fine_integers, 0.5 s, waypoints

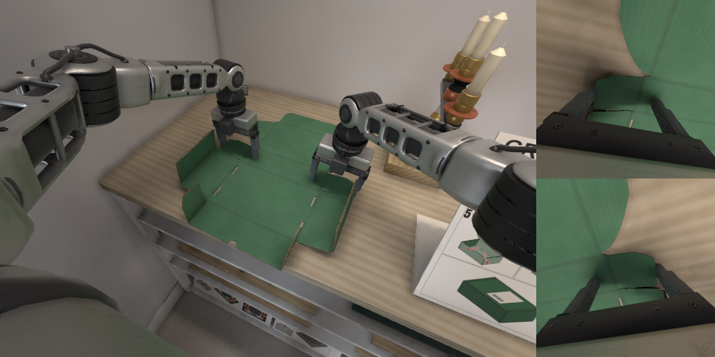R 543 47 17, 1 4 -100, -8 -100 -4, 97. L 562 322 18, 0 -5 -100, -7 -100 5, 97. Base. Head 24 48. Camera 112 32 477, 61 27 -74, 41 -91 0
54296,4687,1735,-30947,1220,-62,9678,56209,32192,1774,30931,-1162,-12,9691,0,0,0,4190,8366

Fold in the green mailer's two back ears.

54391,7145,5386,-30841,1149,-69,9561,56048,29771,5369,30853,-1195,-22,9585,-1,1,1,4161,8360
